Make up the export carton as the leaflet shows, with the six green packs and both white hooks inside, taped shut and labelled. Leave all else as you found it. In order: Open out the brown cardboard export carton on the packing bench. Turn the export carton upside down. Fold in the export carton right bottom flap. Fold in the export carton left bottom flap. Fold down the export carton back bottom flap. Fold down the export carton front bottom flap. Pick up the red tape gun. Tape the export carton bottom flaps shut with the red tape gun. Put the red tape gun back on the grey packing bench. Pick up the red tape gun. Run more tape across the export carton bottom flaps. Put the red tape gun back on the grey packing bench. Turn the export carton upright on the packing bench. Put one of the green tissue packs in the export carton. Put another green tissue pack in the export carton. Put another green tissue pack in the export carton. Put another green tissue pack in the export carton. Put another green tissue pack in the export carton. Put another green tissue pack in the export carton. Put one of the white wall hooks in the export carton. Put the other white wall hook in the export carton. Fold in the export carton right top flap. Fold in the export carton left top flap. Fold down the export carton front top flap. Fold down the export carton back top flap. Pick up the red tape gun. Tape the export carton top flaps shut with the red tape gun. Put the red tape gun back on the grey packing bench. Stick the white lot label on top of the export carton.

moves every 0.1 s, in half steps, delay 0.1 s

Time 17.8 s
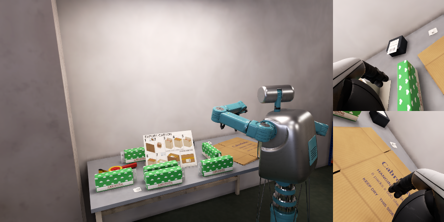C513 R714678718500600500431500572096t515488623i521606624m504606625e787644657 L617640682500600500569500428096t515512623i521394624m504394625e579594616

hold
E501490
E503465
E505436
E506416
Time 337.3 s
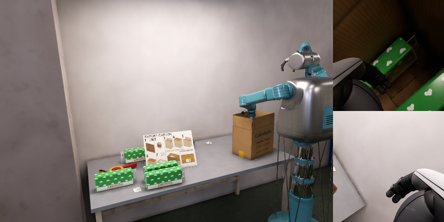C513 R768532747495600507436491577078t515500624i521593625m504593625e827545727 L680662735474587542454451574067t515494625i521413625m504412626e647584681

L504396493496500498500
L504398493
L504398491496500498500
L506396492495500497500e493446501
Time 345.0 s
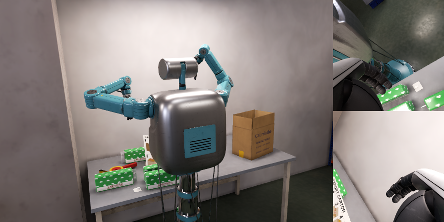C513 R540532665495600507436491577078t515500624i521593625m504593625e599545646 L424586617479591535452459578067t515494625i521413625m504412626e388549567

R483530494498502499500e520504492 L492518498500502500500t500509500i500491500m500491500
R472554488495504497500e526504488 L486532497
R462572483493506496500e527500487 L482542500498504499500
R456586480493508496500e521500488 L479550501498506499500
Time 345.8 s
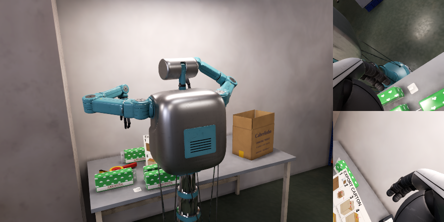C513 R527558660500600499442500581084t515497624i521596625m504596625e604548645 L418601617481592534456461581084t515503625i521404626m504404626e385556563

R452594480493508496500 L478554500498506499500
R453594478491506496500 L479554498498506499500
R453594478491506496500 L477554497498504499500
R452594480493506496500 L476554499500504500500
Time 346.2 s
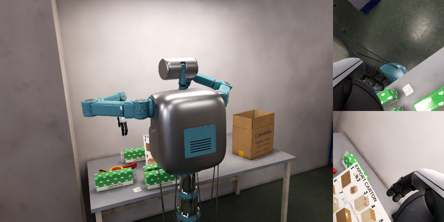C513 R517579655503600493447507584084t515497624i521596625m504596625e596555649 L413613617483592534459462583084t515503625i521404626m504404626e384561560

R452594480493508496500 L478554500500506500500e496512489
R454594479491508496500e453540512 L479554498498506499500
R454594481491508496500e451540509 L478552500498504499500
R452594480493506496500 L479554498498504499500
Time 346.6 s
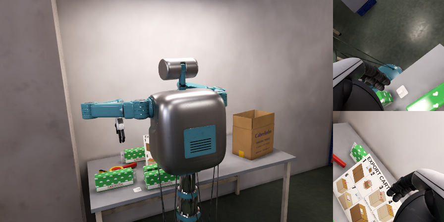C513 R507599650506599486452515586084t515497624i521596625m504596625e586564653 L408625616484593534462463585084t515503625i521404626m504404626e384564559

R453596478493506496500 L477556497500506500500
R454594479493508496500 L477554497500506500500
R454594479493508496500 L478554500498504499500
R452594480493508496500 L478554500498504499500
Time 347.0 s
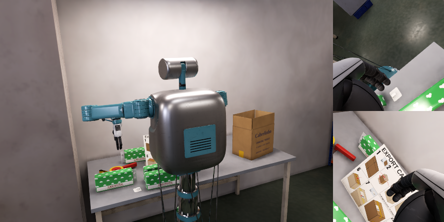C513 R496620645508598480457521588084t515497624i521596625m504596625e574575653 L403636616486593533465464586084t515503625i521404626m504404626e384568558

R452594480493506496500e446546487 L478554500500504500500
R453594478493506496500e448548483 L479554498500506500500
R454592479493508496500e450558475 L479552498
R456590480493508496500 L479550498498504499500
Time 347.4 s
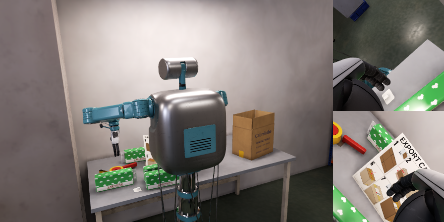C513 R486640641511596474462528588084t515497624i521596625m504596625e562586650 L399648616488594533468465588084t515503625i521404626m504404626e385573559

R459582484492506498500 L480546499498504499500
R470562487496504500500 L487536500500504500500
R482540491498504499500 L491522500
R491518496 L496510498
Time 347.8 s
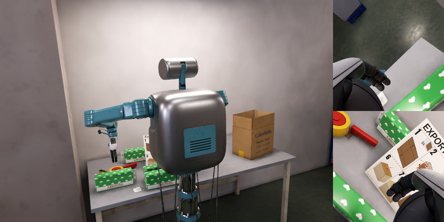C513 R478657637512594468467534588084t515497624i521596625m504596625e553596644 L394658616490594532470466589084t515503625i521404626m504404626e386577561

L498504499
R499500502
hold
R500502500 L500502500
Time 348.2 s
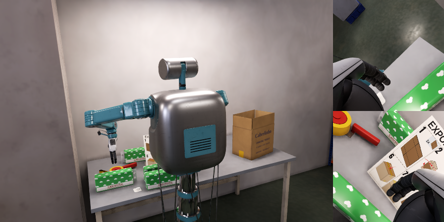C513 R477659636512594468468534589084t515497624i521596625m504596625e551597643 L394660616489594533470466589084t515503625i521404626m504404626e386577561

R500512500 L500512500
R500528500 L500528500
R499550502 L499550502
R501570503500502500500 L499570502500502500500
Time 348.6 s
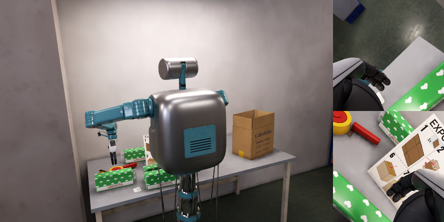C513 R477662636512594468469534589084t515497624i521596625m504596625e551598642 L394662616489594533470466589084t515503625i521404626m504404626e387579561

R501580503e493528479 L497578501
R499580502e488526479 L498580499
R499572502500502500500 L500572500
R500564500 L500562500
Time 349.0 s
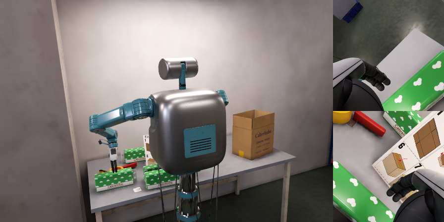C513 R476679637512594468469535589084t515497624i521596625m504596625e549604637 L393679616490594532471466589084t515503625i521404626m504404626e391587566

R500552500 L499552502
R500544500 L500544500
R500532500 L500532500e513514513
R500520500 L500520500
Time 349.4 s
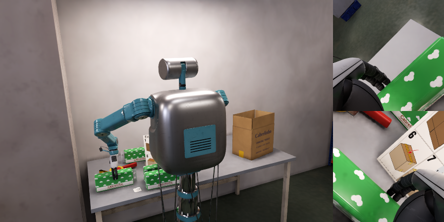C513 R476690637512594467470535589084t515497624i521596625m504596625e547609633 L393691616490594532471466589084t515503625i521404626m504404626e395594569

R500510500 L500510500
hold
hold
hold
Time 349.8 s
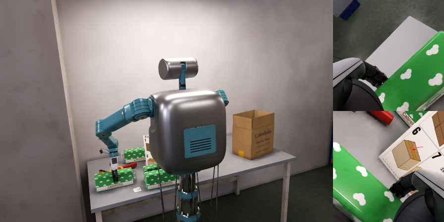C513 R476693637511594467470535589084t515497624i521596625m504596625e546611631 L393693616490594533471466589084t515503625i521404626m504404626e396595570

Rt500506500i500494500m500494500 Lt500495500i500505500m500505500
Rt500511500i500488500m500489500 Lt500490500i500511500m500511500
Rt500512500i500488500m500488500 Lt500489500i500511500m500512500
Rt500511500i500488500m500488500 Lt500490500i500511500m500512500
Rt500511500i500501500m500488500 Lt500490500i500511500m500512500
